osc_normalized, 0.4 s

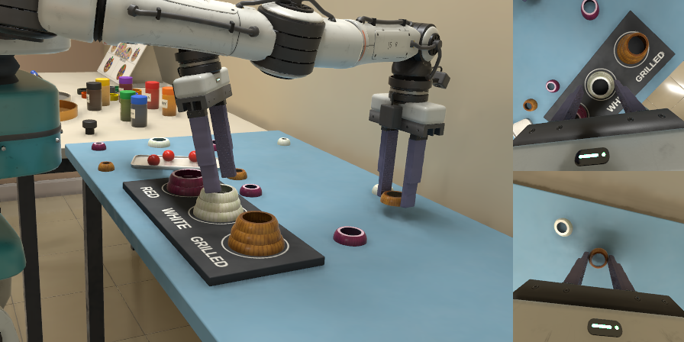R 637 -305 34, 0 0 -100, -9 -100 0, 48. L 352 -188 72, 14 -17 -98, -76 -65 0, 75. Camera -146 -954 361, 57 77 -29, 81 -58 5

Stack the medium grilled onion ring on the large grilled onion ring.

[-0.260, -0.013, 0.168, 0.000, 0.000, 0.000, 0.27, 0.202, 0.324, 0.135, 0.041, 0.042, 0.176, -0.18]
